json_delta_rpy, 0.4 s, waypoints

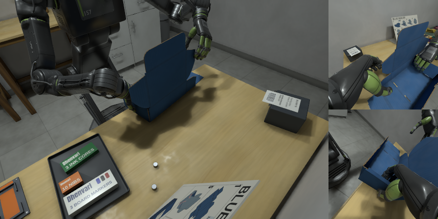R 472 -109 812, -1 2 -100, -10 99 2, 37, tips 15 28 124, 21 80 125, 4 80 125, -13 78 121, -27 79 109. L 493 177 944, -7 -57 -82, -97 25 -9, 69, tips 15 -5 124, 21 -89 125, 4 -89 125, -13 -89 121, -27 -87 110. Base. Camera 965 -391 1327, -55 47 -70, 68 73 -5

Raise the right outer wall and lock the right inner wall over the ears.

{"right": {"position": {"x": 0.4, "y": -0.6, "z": 2.7}, "rotation": {"roll": -0.4, "pitch": 0.0, "yaw": -0.1}, "grip": 0.21, "thumb": {"thumb_x": 2.1, "thumb_y": 18.9, "thumb_z": -5.6}, "index": {"index_x": -0.8, "index_y": -12.4, "index_z": -1.1}, "middle": {"middle_x": 0.0, "middle_y": -5.9, "middle_z": -1.0}, "ring": {"ring_x": 0.0, "ring_y": -3.6, "ring_z": 0.0}, "little": {"little_x": 0.0, "little_y": -0.6, "little_z": 0.0}}, "left": {"position": {"x": -0.1, "y": 0.1, "z": 0.0}, "grip": 0.71, "thumb": {"thumb_x": 0.0, "thumb_y": -0.1, "thumb_z": 0.0}, "index": {"index_x": -0.1, "index_y": 0.3, "index_z": 0.0}, "middle": {"middle_x": 0.0, "middle_y": -0.2, "middle_z": 0.0}, "ring": {"ring_x": 0.0, "ring_y": 0.2, "ring_z": 0.2}, "little": {"little_x": -1.1, "little_y": -3.9, "little_z": -1.3}}}
